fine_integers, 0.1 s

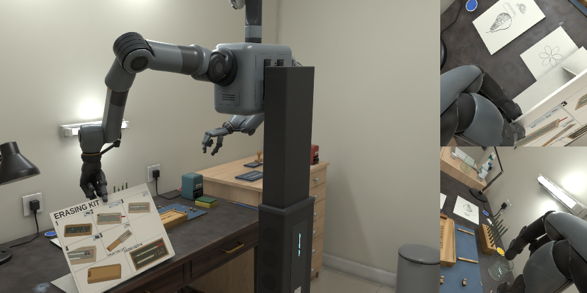R 459 -215 286, 18 32 -93, 42 83 37, 17, tips 17 23 123, 26 70 125, 6 44 75, -13 41 66. L 300 492 248, -59 0 -80, -80 0 59, 0, tips 16 -38 123, 24 -51 125, 6 -52 124, -13 -41 59. Base. Camera -901 1301 696, 64 -75 -19, -76 -65 0
45862,-21475,28611,6907,29125,5500,1674,1660,2336,12345,2556,6955,12530,560,4366,7453,-1315,4066,6648,29975,49155,24806,18583,-18523,-6107,0,1646,-3840,12275,2386,-5149,12478,560,-5204,12366,-1330,-4061,5901,0,0,0

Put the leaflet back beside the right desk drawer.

45854,-21520,28599,6906,29124,5503,1682,1720,2386,12416,2581,7036,12533,560,4368,7465,-1325,4065,6659,30013,49130,26305,18573,-18519,-6143,0,2266,-7297,10357,2189,-2974,11376,560,-3663,11420,-1328,-4157,5700,5,-18,2
